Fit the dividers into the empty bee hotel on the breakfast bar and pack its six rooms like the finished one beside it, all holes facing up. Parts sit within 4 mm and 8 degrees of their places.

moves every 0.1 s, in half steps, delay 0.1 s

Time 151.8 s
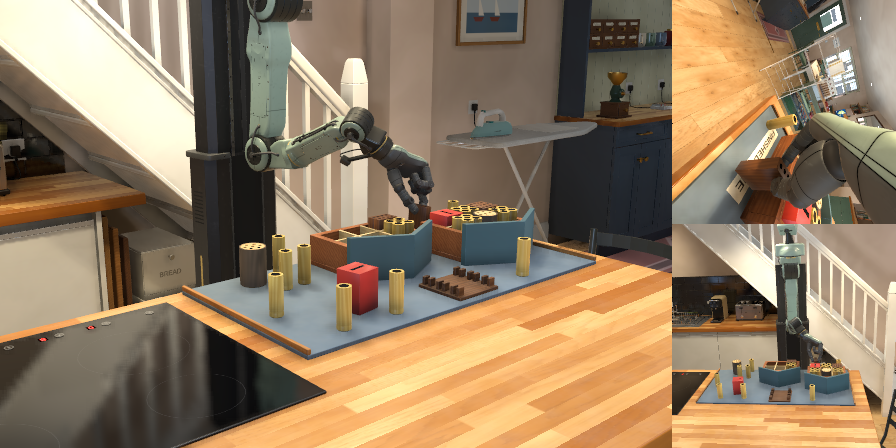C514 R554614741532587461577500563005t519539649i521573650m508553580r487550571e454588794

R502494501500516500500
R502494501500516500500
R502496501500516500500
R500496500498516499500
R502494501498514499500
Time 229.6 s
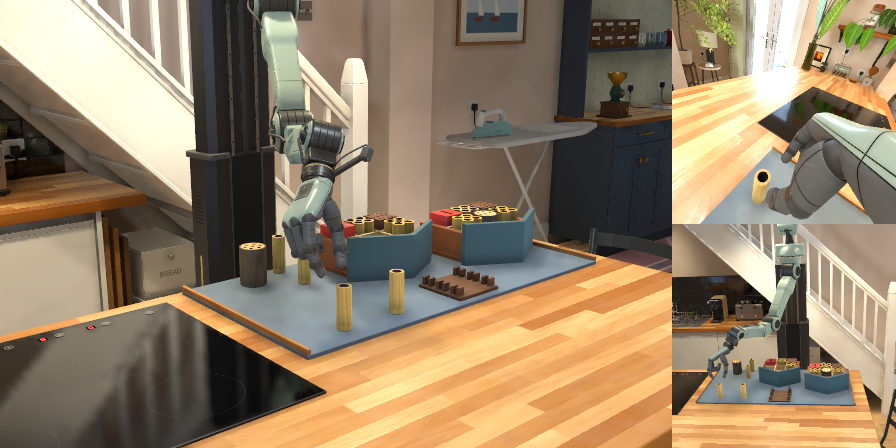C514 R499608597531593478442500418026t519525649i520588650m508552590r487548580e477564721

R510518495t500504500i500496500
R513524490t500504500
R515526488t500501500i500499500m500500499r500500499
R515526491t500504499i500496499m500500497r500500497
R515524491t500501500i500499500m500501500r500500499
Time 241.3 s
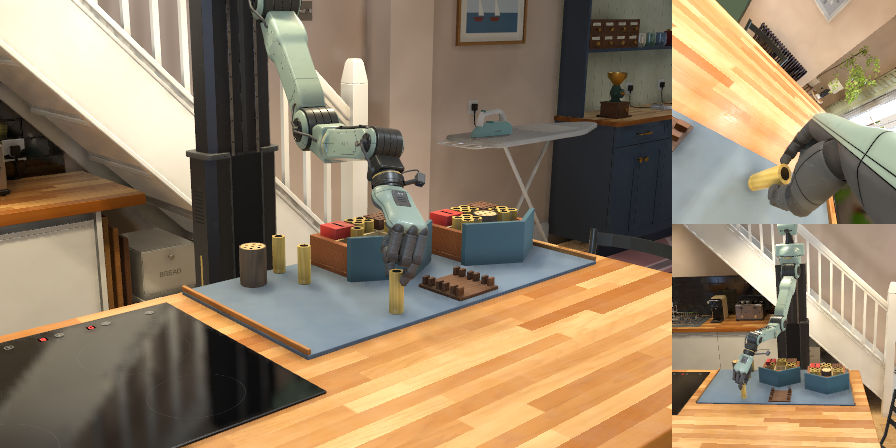C514 R532618614481598492542500409019t520530648i520582650m508553590r487549579e491563723

Ri500495500
Rt500503500i501495500
Rt500503500i501495500
Rt500499500i500499500
Rt500503499i500496499m500500498r500500498
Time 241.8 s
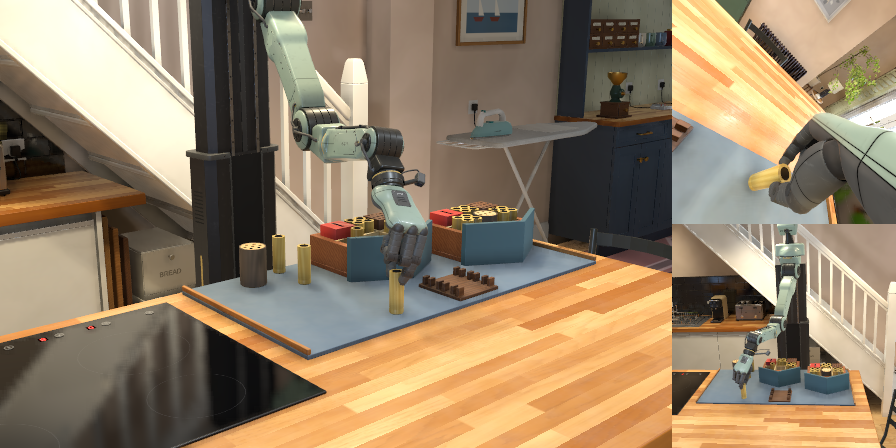C514 R532618614481598492542500409013t520533649i521577650m508553590r487549579e491563723

Rt500504499m500499496r500500496
R500496500t500506499i500495499
R500486500m500500496r500500496
R499468502500496500500m500500496r500500497
R499448502500490500500m500500496r500501497
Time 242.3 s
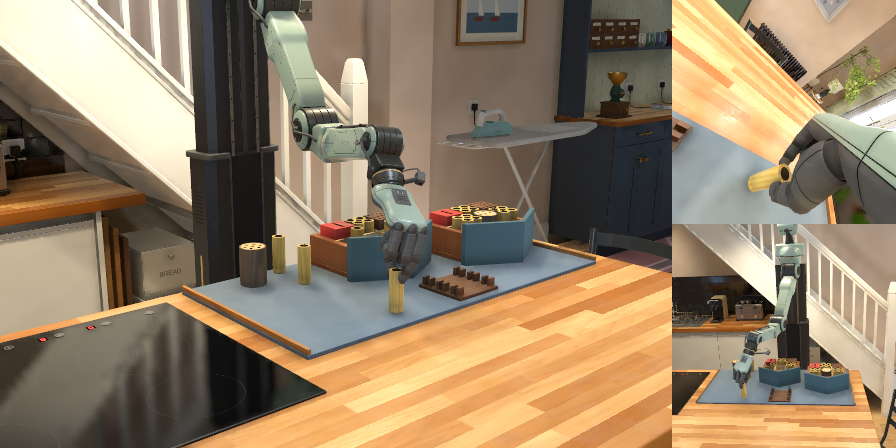C514 R532616615481598491542500409012t519533648i521577650m508552585r487549574e490563723

R496428510502484501500m500500497r500501498
R492414521502476501500
R487418537503468499500t501505499m500501498r500501499
R483430555504466500500
R476448570504466500500
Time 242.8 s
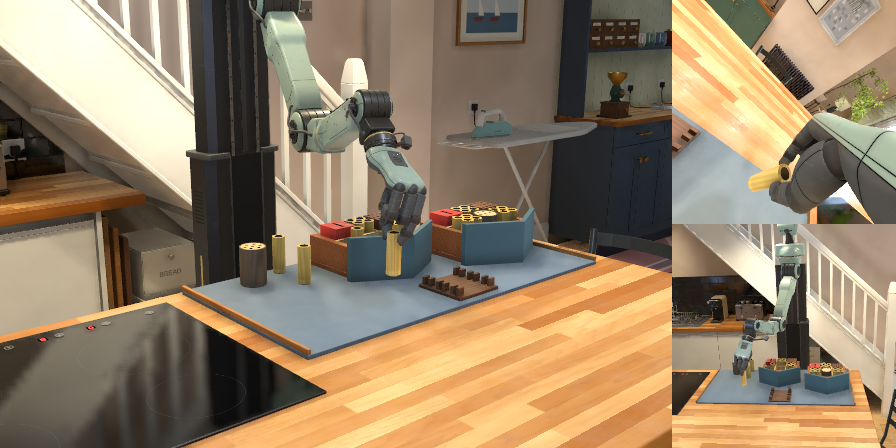C514 R529594622484598488563501422012t520533648i521577650m508553580r487550572e486566725

R472468579504464500500
R471482581506464501500
R471494581505466503500
R470500583504466500500
R471502585504466500500
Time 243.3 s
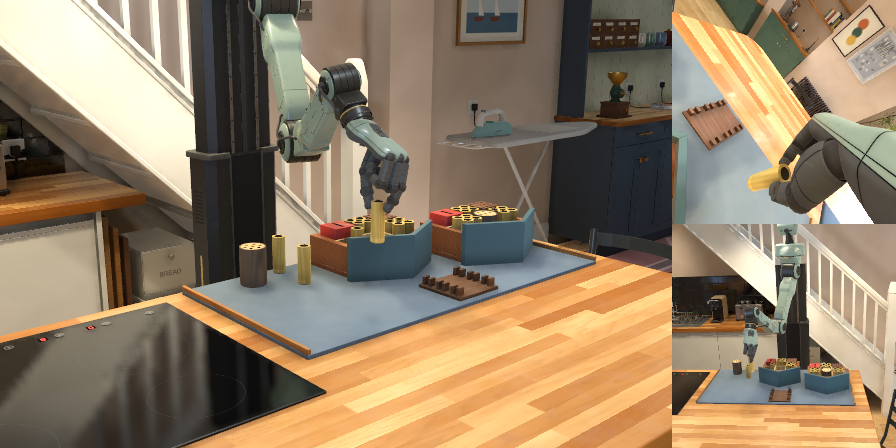C514 R521589644487598485585503447012t520533648i521577650m508553580r487550571e478575736

R471502585506466501500
R470502587506466501500
R470500587506466501500
R470502587506468501500
R472502579504472500500
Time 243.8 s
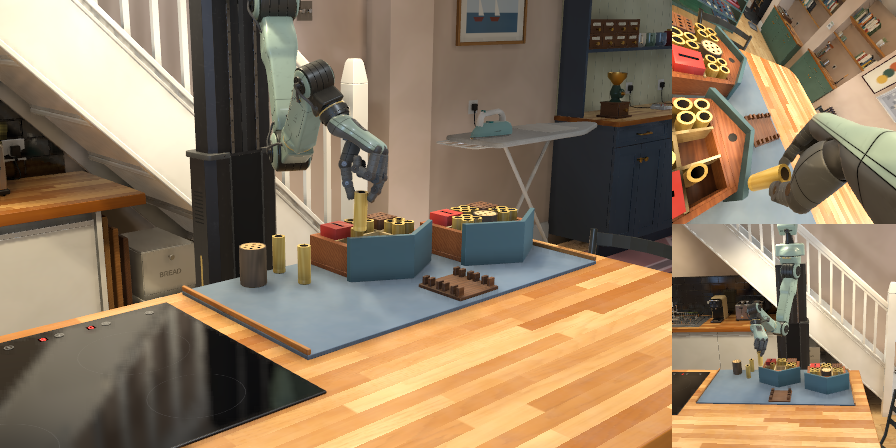C514 R514589666491598484596504474012t520533648i521577650m508553580r487550571e472581747

R477502564504478500500
R485506543504484500500
R494512522503492502500
R498514508503496502500
R499508502
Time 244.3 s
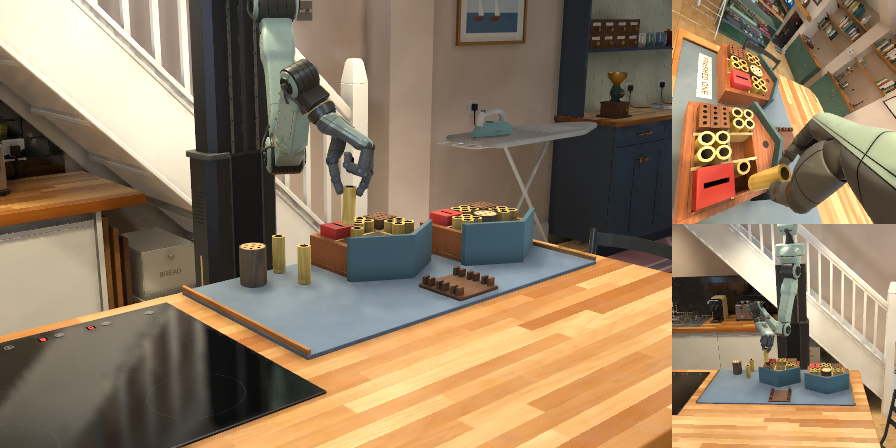C514 R510591679493598484599505490012t520533648i521577650m508553580r487550571e469583753

R499502502
R499500502
hold
hold
hold
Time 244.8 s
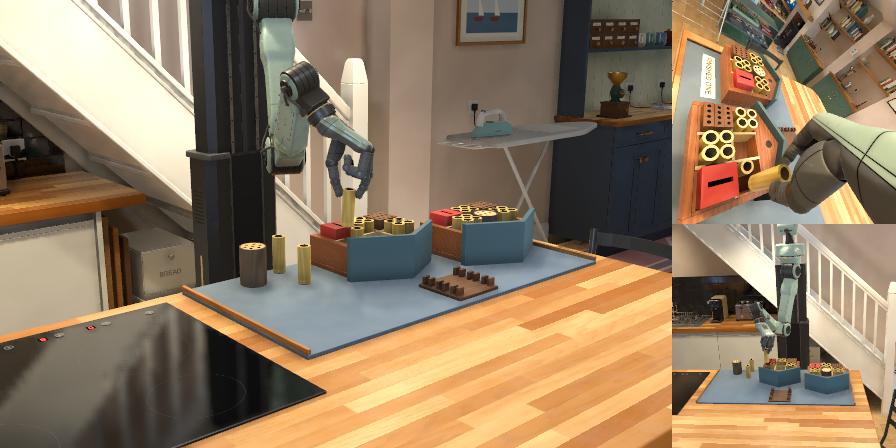C514 R510591679493599485599505490012t520533648i521577650m508553580r487550571e469583753

R500510500501500498500
R500520500
R500528500
R502534501
R502540504
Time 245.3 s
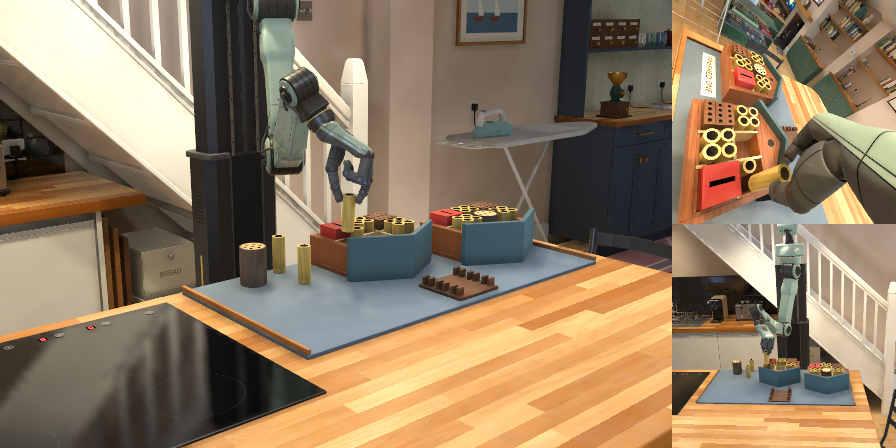C514 R510596679494599485599505490012t520533648i521577650m508553580r487550571e469585756

R502540504
R498542503
R495544504
R495542504
R496540502
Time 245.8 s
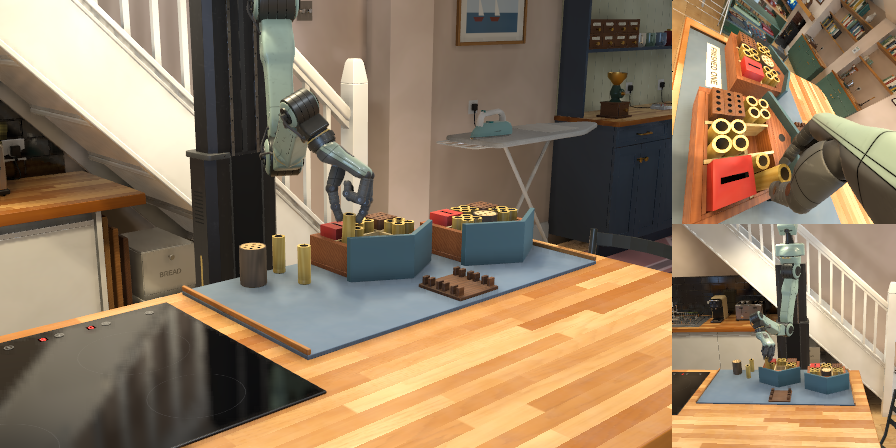C514 R510608680494599485599505490012t520533648i521577650m508553580r487550571e467586763

R499530502
R500522500
R500512500
R500506500
hold
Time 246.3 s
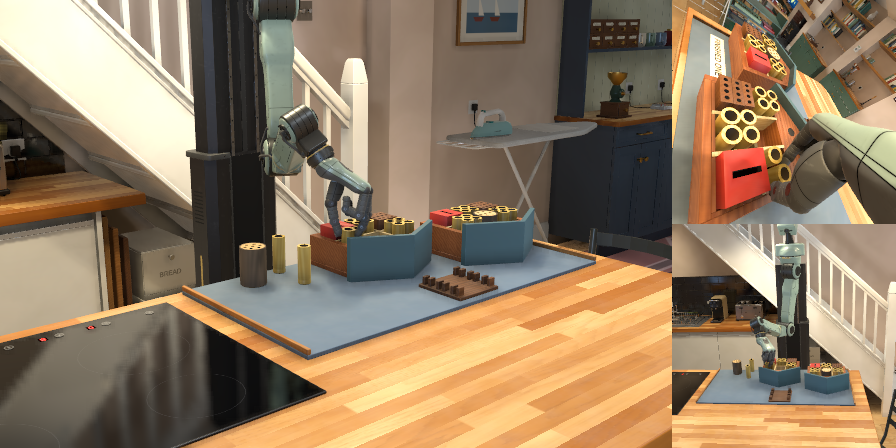C514 R509614680494599485599505490012t519534648i521577650m508553580r487550571e467587765

Rt501503500i501496499m500500501
Rr500499501
hold
Rt501503499i500497499r500500501
Rt500501500i500499500r500501500
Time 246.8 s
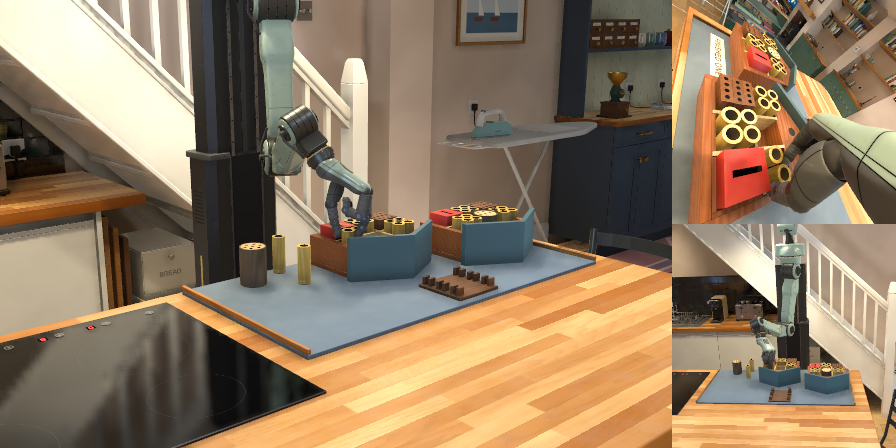C514 R509615680494599485599505490013t520533649i521576650m508553581r487549572e467587765

Rt500499500i500501500r500501499
hold
Rt500499500i500501500
Rt500499500
Rt500497500i499502500
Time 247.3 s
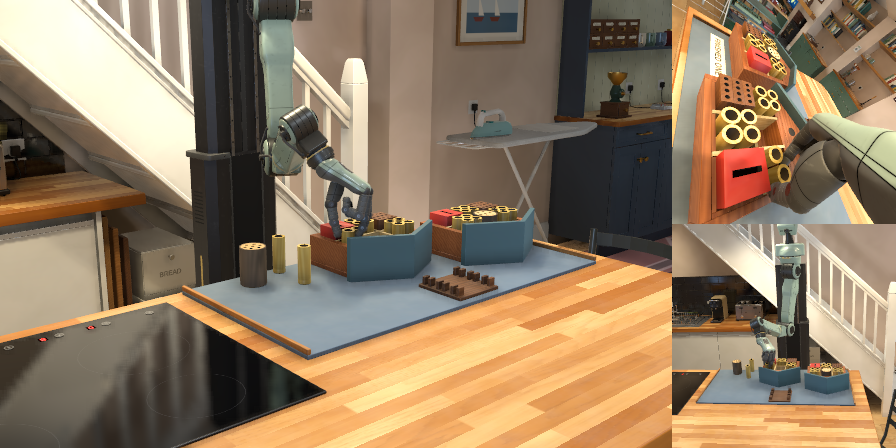C514 R509615680494599485599505490015t519532649i521578650m508553581r487551571e467587765

hold
Rt501497500
Ri500501500
hold
R499490502
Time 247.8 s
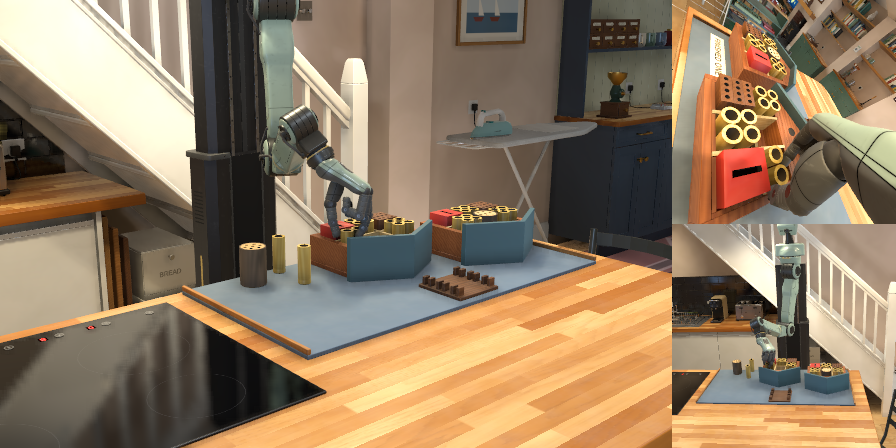C514 R509614680494599485599505490019t519529649i520580650m508553581r487551571e467587765

R499480502
R498466499498500499500
R495460497496500500500t500499500i500501500
R481468488493500500500t499496500i499506500m500500503r500499503
R467482477493500500500t499495500i499507500m500498504r500498505
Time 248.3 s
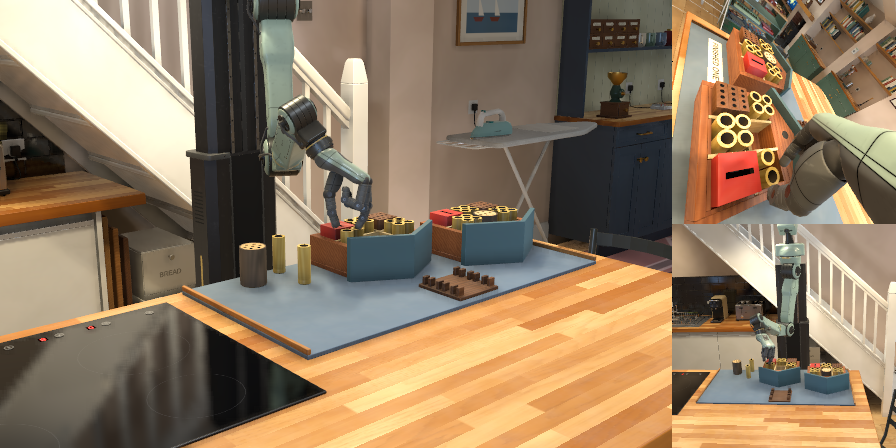C514 R507606678494598482599504490021t520527649i520582650m508553582r487550572e467586763

R451492465489500498500t499497500m500498505r500499506
R437498457485498498500t500499500m500499504r500499505
R432500454482498498500
R434502455481500500500m500501502
R448504463486500501500m500501502r500500501
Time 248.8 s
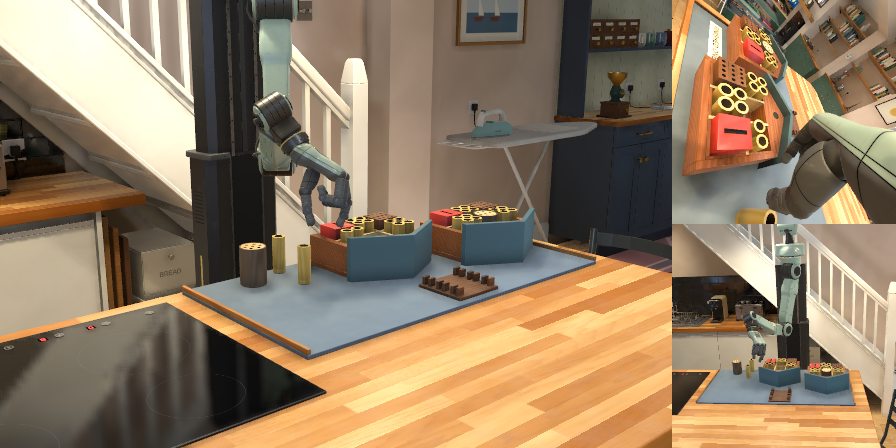C514 R493605668496595470600501491026t519524649i520588650m508551587r487548579e463586760

R462508474490500501500
R479512485
R491514495497500501500
R497510498497500501500
R498506499
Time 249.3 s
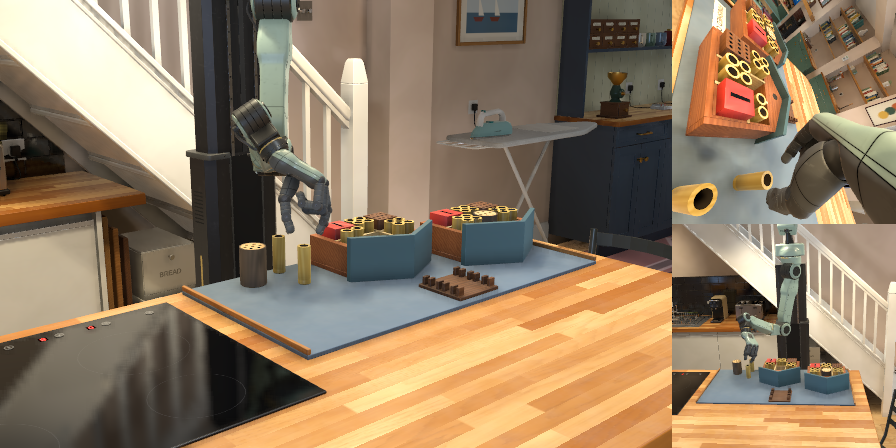C514 R485608662497593463600500491027t519524649i520588650m508552589r487548580e461586760

hold
hold
hold
R500506500t500504500i500496500
R501516498t500503499i500495499
R501524498t501506499i501493499m500500498r500500497
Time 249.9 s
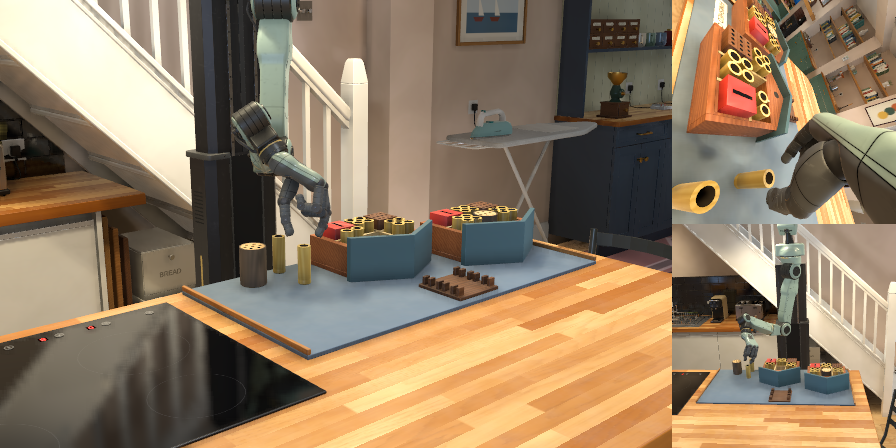C514 R485610662496593463600500491023t519527649i520585650m508552589r487548580e461586761

R500528496t500502500i500498500m499500501r499500500
R500526496t500501500i500498500m499500501r499500500
R500524496t500503500i500496499m500500498r500500498
R499520497t500500501i500501500m500500501r501500501
R499516497
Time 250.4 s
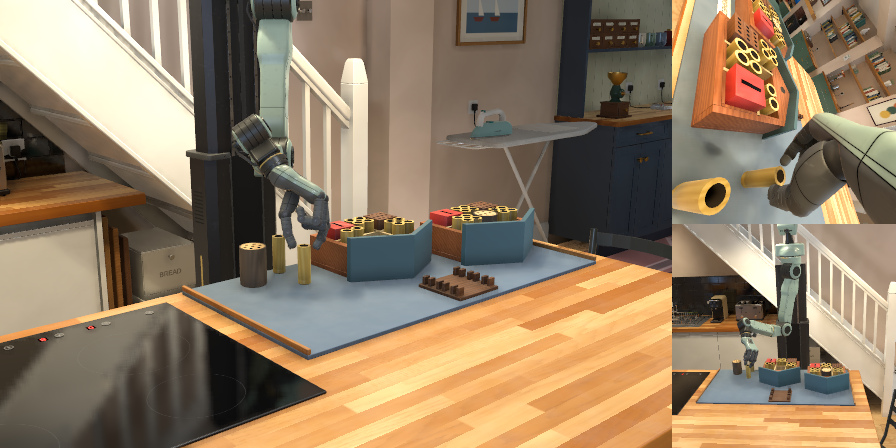C514 R485617661496593463600500491016t520530648i520580649m508552587r486548578e461586762

Rt500499500r500500502
hold
Rt500503500i500498500
Rt500505500i500495500
hold
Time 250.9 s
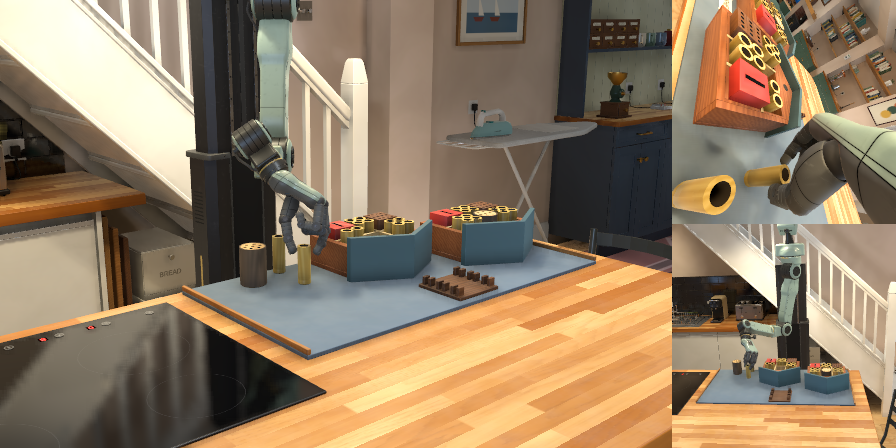C514 R485618661496593463600500491014t520533649i520580650m508552590r487548580e461586762

Rt499505500i500495500
Rt500504500i501495500
Rt500502499i500496499m500501499r500500499
Rt501504498i501495498m500500497r500500497
R500490500m500500496r500500496
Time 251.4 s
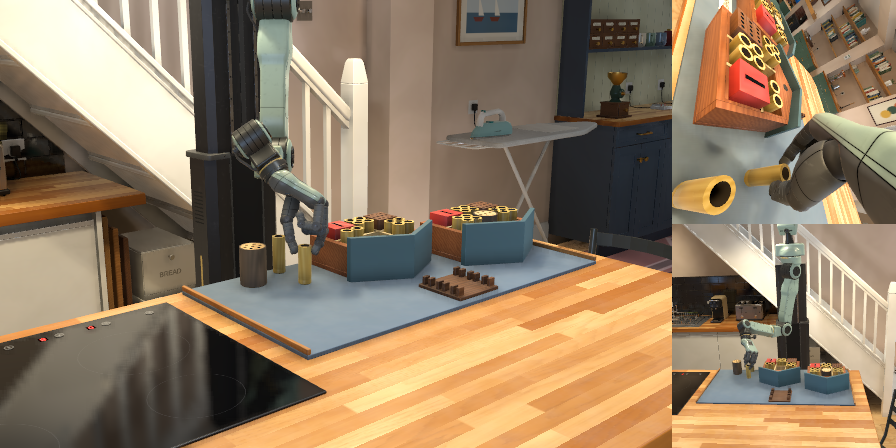C514 R485618661496593463600500491012t520534648i521578650m508552588r487548578e461586762

R500476500t501507499i501494499m500500496
R502452501500496500500t500507499m500500496r500500497
R505432503500492500500m500500496r500500497
R516416508500490500500
R530412516500486500500m500500497r500501498
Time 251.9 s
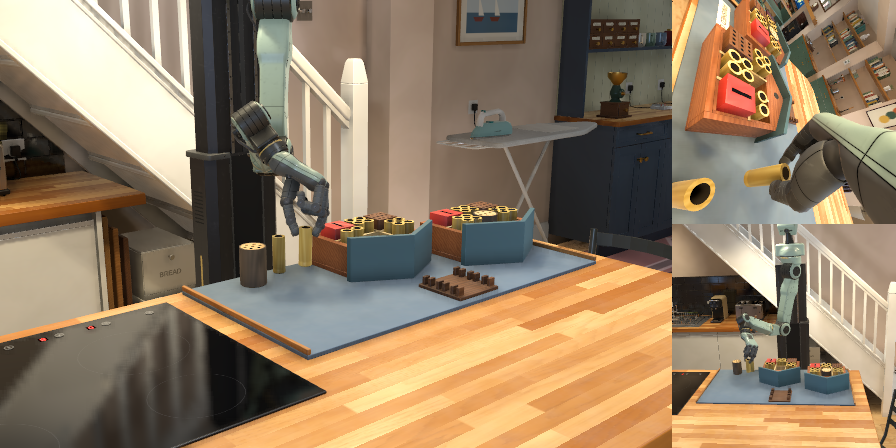C514 R488601662499593462600500497011t520535648i521578650m508552582r487548573e461585757

R551422527500484500500
R571440537503482499500
R582464543503484499500r500501499
R582484543500484500500
R570496539500486500500
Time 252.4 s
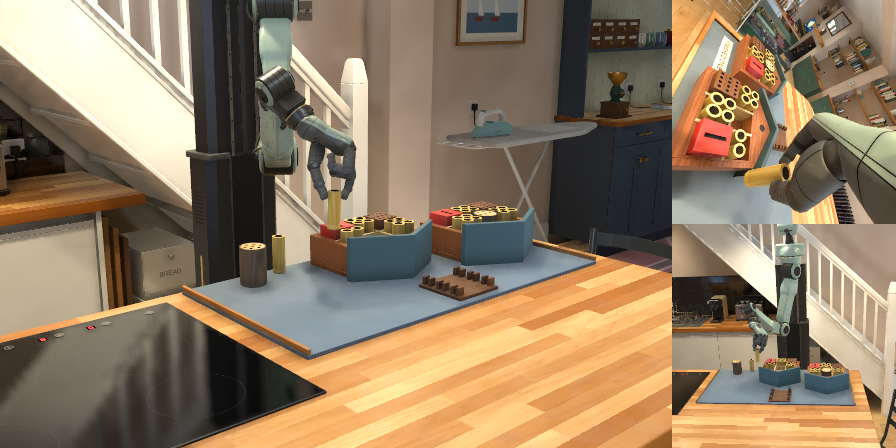C514 R508589672504593462599501512011t520535648i521578650m508552580r486550572e466584754

R553500528501492498500
R532508517501496498500
R514512508501496498500
R505510503
hold
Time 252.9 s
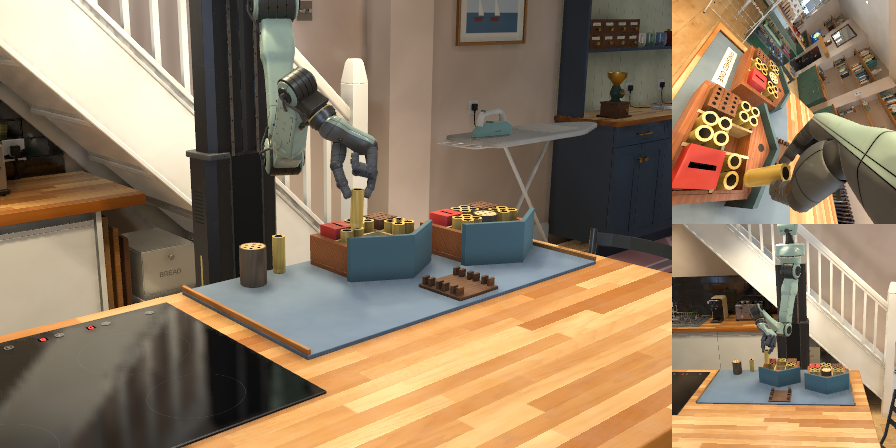C514 R514591676506593463599500516011t520535648i521578650m508552580r486550571e468585757

R502502501
hold
hold
hold
R498508499499500497500
R497518498499500494500
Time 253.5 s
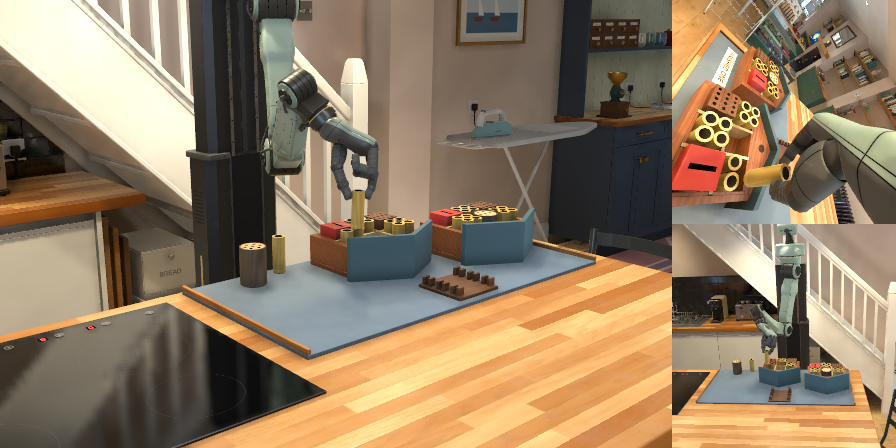C514 R514592676507593463599499516011t520535648i521578650m508552580r486550571e468585757

R497530501500500496500
R497536501
R497540501t501506499
R499542502
R497544501
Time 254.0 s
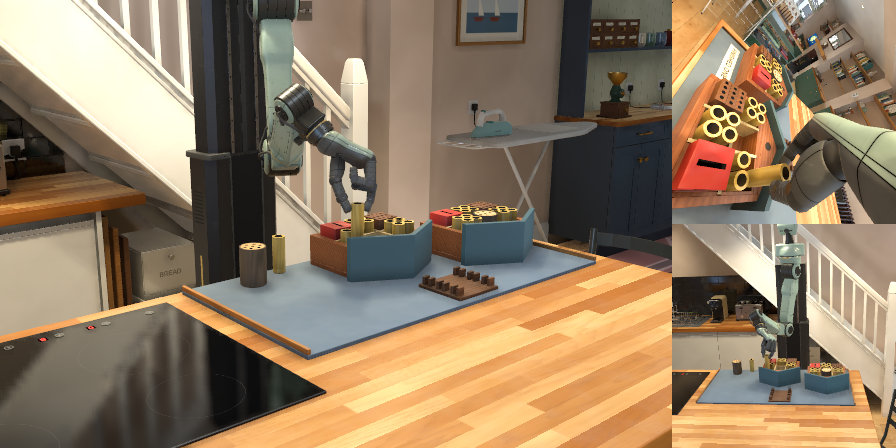C514 R514601676508593463599497516011t520535649i521578650m508552580r486550571e467586763

R495546497
R496544495
R498538496
R498530499
R500522500
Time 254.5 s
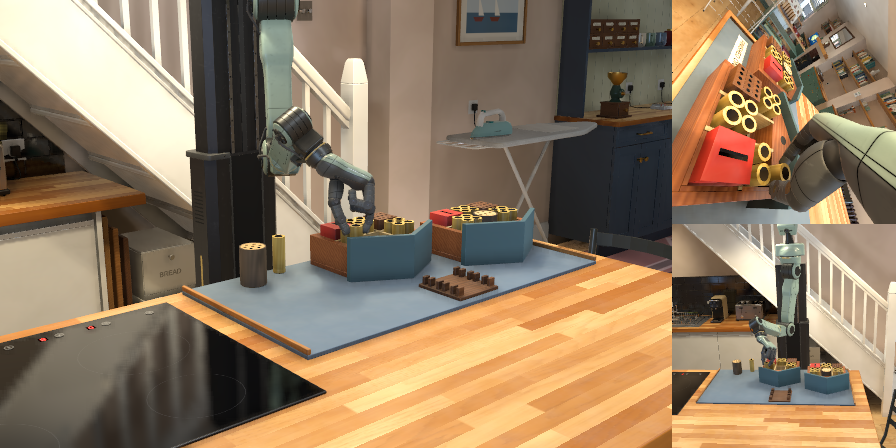C514 R513613675508593463599497516011t520535649i521578650m508552580r486550571e466587767

R499514502
R500506500
R500502500
hold
hold
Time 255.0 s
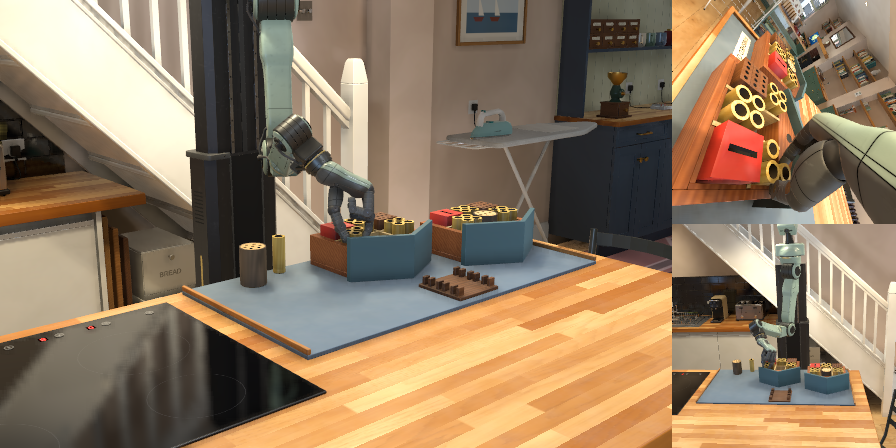C514 R513615675508593463599497516011t520535649i521578650m508552580r486550571e466587767

Rt500504499i500496499
Rt500501500i500499500
Rt500499500i500501500
hold
Rt500499500i500501500
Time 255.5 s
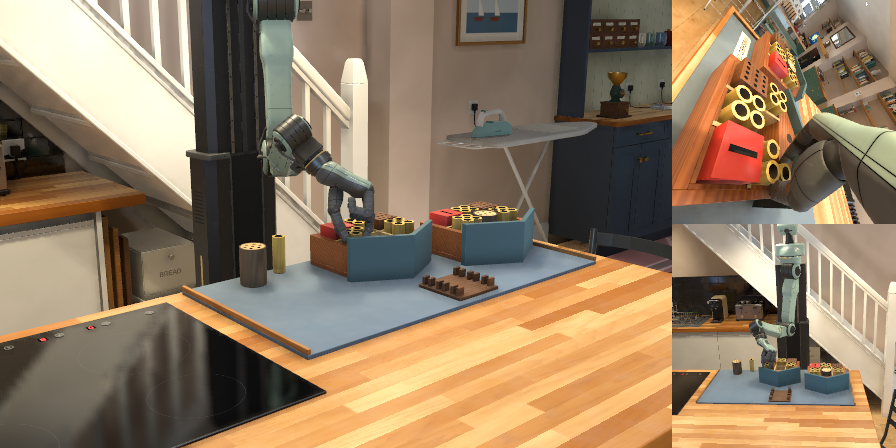C514 R513615675508593463599497516013t520533649i521580650m508552580r486550571e466587767

Rt500499500i500501500
Rt500497500i499503500
Rt500498500
Ri500501500m500500503r500499503
Rm500498504r500499505
R500496500m500498505r500499506
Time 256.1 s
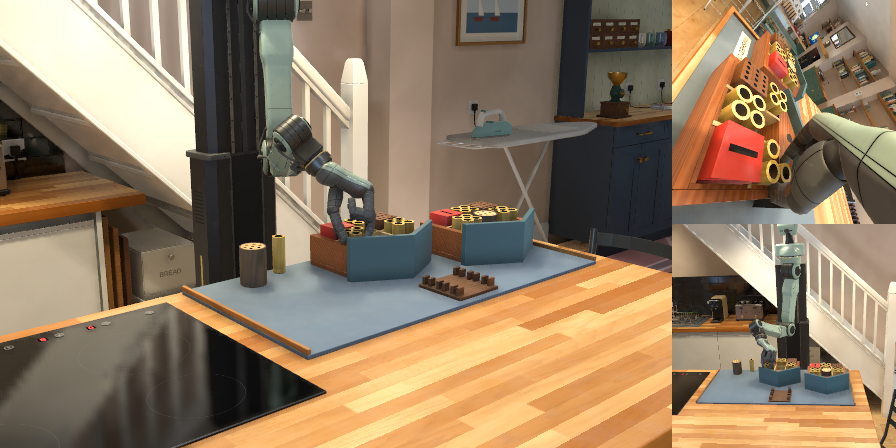C514 R513615675508593463599497516016t520531649i520582651m508552583r487549574e466587767

R500486500m500499504r500499505
R500476500500502500500
R500466500503506499500m500501502
R494462501506510499500t500498500i500501499m500501502r500500501
R486468501506514499500t500495500i499504499
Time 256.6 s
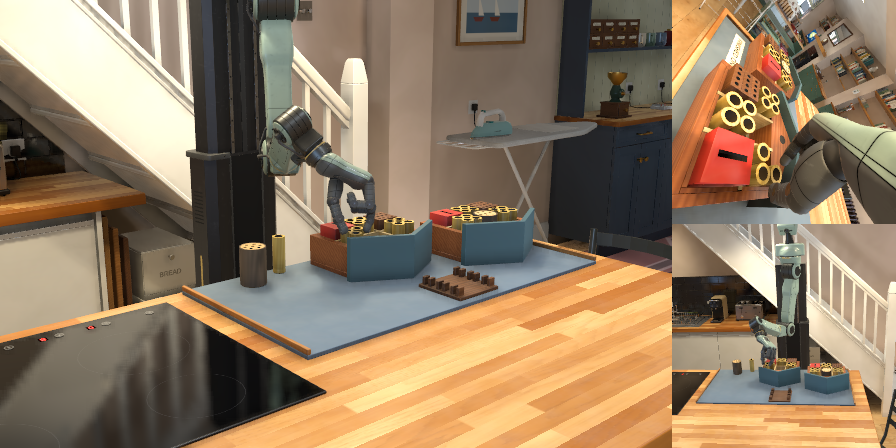C514 R512608675507593465599497512017t520531649i521582650m508551587r487548579e466587766

R477478500506518499500t500494500i499505500m500501502
R469490500507520497500t500495500
R464496501509522496500
R457498504511526497500i500501500
R451500503511530497500
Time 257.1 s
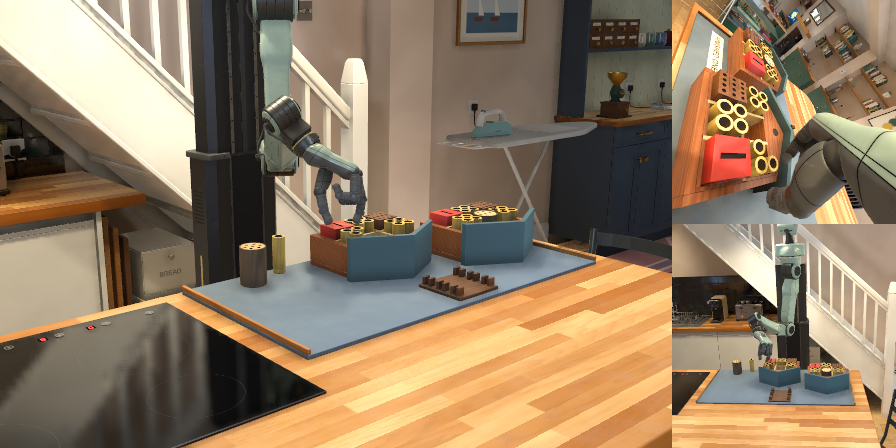C514 R503605676503596471599494491026t520525649i520587650m508552589r487548580e464587768

R450500502511534497500
R450500502514534497500
R450500502514534497500
R451500500513534498500
R451500500513534498500
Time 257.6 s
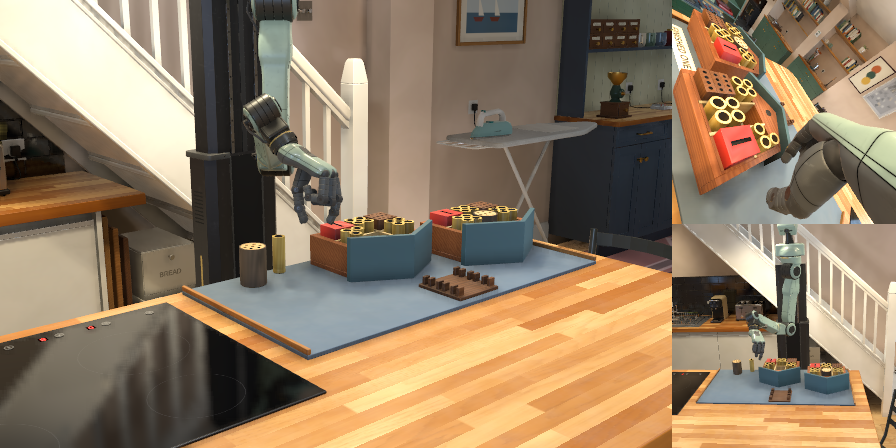C514 R489605677499598483591494459026t520525649i520588650m508552589r487548580e462588772

R450500502512534496500
R447500502512534496500
R447500502513532498500
R452500501510528499500
R458500500508524498500
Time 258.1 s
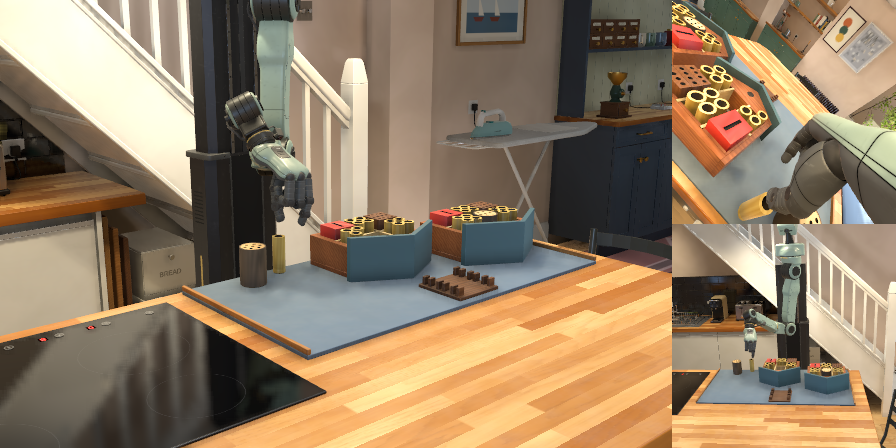C514 R474605678499600494574497432026t520525649i520588650m508552589r487548580e461588773

R466504502507518500500
R476508501507514500500
R486512501504510500500
R494512499502506501500
R500508500
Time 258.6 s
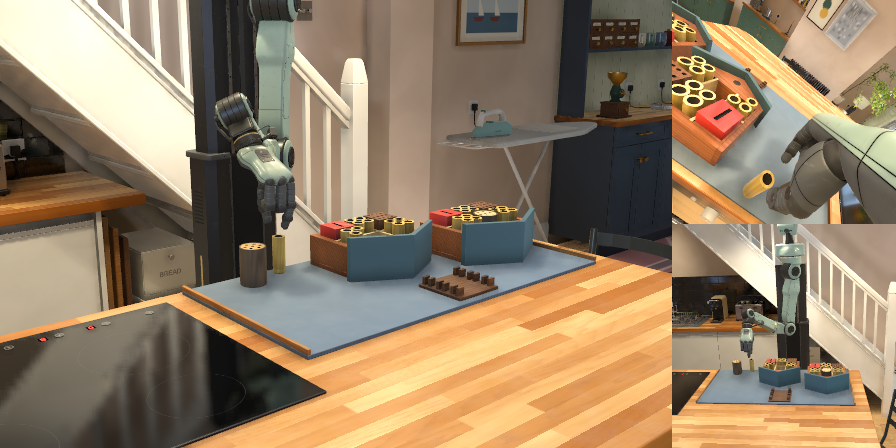C514 R468608678500600500564500424026t520525649i520588650m508552589r487548580e460588774

R500504500500502500500
hold
hold
R502506501t500501500i500499500
R503516502t500505500i500495500
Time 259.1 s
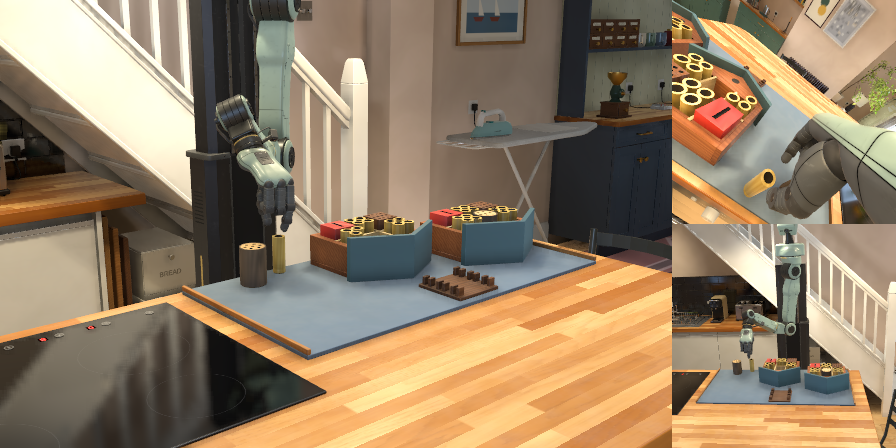C514 R469609678500600500564500423026t520525649i520587650m508552589r487548580e461588775

R505524503t500505499i500495499m500500499r500500499
R506526506t500501500i500498500m500500501r500500501
R506528506t499500500i500499500m500500501r500500501
R504526505t500503500i500495500m500500499r500500498
R503520502500500500500t500501500i500499500m500501500r500500499
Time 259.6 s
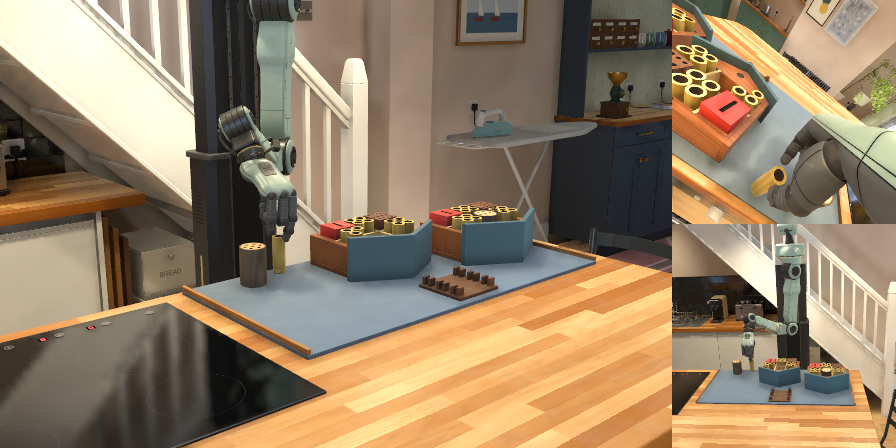C514 R470616679500600500564500423020t519529649i520583650m508552589r487548580e462589779

R503514502
R502508501r500500501
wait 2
R500500500t500501500i500498500
Rt500505500i500495500
Ri500495500
